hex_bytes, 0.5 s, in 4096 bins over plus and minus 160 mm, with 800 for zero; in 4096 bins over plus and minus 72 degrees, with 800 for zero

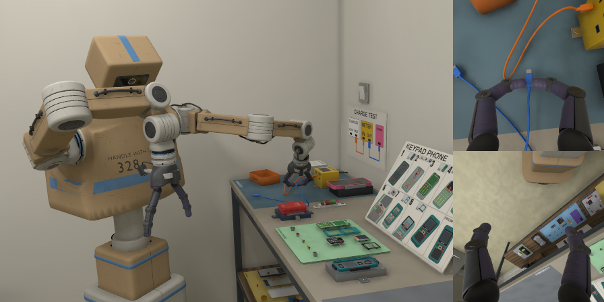R -165 394 1061, 0 100 0, 59 0 81, 126, tips 0 -74 146, 0 74 147. L 257 539 1784, -6 84 54, 100 2 8, 7, tips 0 13 129, 0 -11 130. Base. Camera 581, -1 21 98, 100 5 0

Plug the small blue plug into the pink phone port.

8017FA8018008008000008008008008008008008E99DD5616CC79BAFDFFF8007C27CE80085B7B5800800800
